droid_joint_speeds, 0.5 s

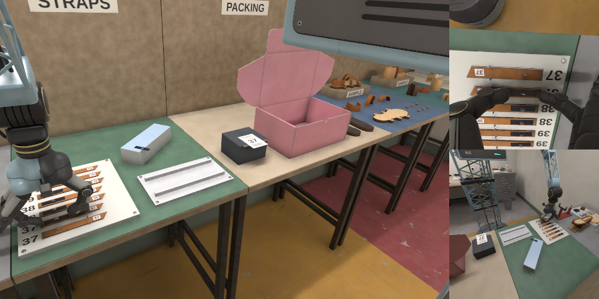R joints -61 85 -36 85 -105 -38 84, 621 398 23, 0 1 -100, 14 99 1, 50, tips 0 -38 159, 30 124 157, 0 36 162, -30 121 160. Torso joints 785. Base. Camera 12 442 496, 64 -60 -49, -66 -75 5

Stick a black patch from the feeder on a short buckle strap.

[-0.01, 0.01, -0.01, -0.01, -0.01, -0.01, 0.02, 0.74, 0.000, 0.016, -0.006, 0.000, 0.000, 0.000, 0.000, -0.014, -0.004, 0.000, 0.002, -0.003, 0.000, 0.000, 0.000, 0.000]
